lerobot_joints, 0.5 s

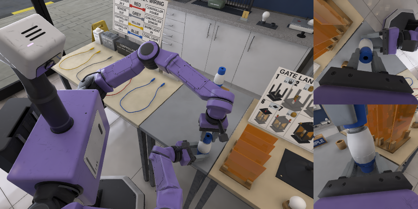R joints 98 11 58 109 -147 -89 -34, 551 61 29, 93 25 -26, 25 -97 0, 52. L joints 119 18 67 77 88 102 -75, 550 60 135, 0 0 -100, -100 10 0, 36. Torso joints 700. Base. Camera 339 -349 769, 1 68 -73, 100 -2 0
{"right_j1.pos": 98.1, "right_j2.pos": 11.0, "right_j3.pos": 57.8, "right_j4.pos": 108.9, "right_j5.pos": -147.1, "right_j6.pos": -89.5, "right_j7.pos": -34.2, "right_grip.pos": 55, "left_j1.pos": 118.5, "left_j2.pos": 18.0, "left_j3.pos": 67.5, "left_j4.pos": 77.2, "left_j5.pos": 87.6, "left_j6.pos": 101.8, "left_j7.pos": -74.9, "left_grip.pos": 38, "t1.pos": 699.6, "forward.pos": 0.0, "left.pos": 0.0, "turn_left.pos": 0.0}

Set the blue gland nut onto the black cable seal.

{"right_j1.pos": 98.2, "right_j2.pos": 11.0, "right_j3.pos": 57.9, "right_j4.pos": 109.0, "right_j5.pos": -147.1, "right_j6.pos": -89.4, "right_j7.pos": -34.3, "right_grip.pos": 45, "left_j1.pos": 118.7, "left_j2.pos": 17.8, "left_j3.pos": 67.0, "left_j4.pos": 77.1, "left_j5.pos": 88.2, "left_j6.pos": 101.7, "left_j7.pos": -143.8, "left_grip.pos": 28, "t1.pos": 699.6, "forward.pos": 0.0, "left.pos": 0.0, "turn_left.pos": 0.0}
